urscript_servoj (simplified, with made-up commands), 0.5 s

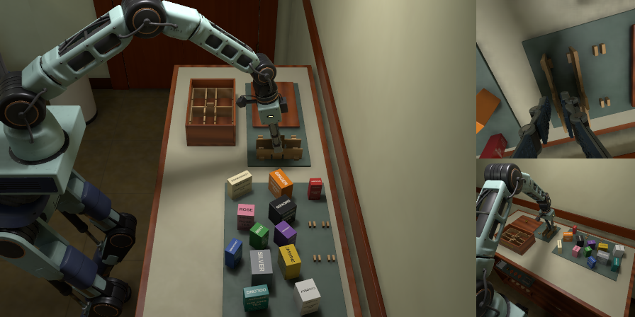R joints -17 55 -2 75 -3 37 19, 670 163 75, 22 0 -98, 1 100 0, 19. Torso joints 369. Base. Camera 528 -906 1077, 1 71 -71, 100 -1 1
servoj([-0.2986, 0.9652, -0.0385, 1.3177, -0.0512, 0.6521, 0.3269])
rq_move(220)
set_torso([0.369])
set_base([0.000, 0.000, 0.0000])

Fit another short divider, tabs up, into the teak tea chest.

servoj([-0.2990, 0.9644, -0.0386, 1.3201, -0.0513, 0.6508, 0.3273])
rq_move(255)
set_base([0.000, 0.000, -0.0001])
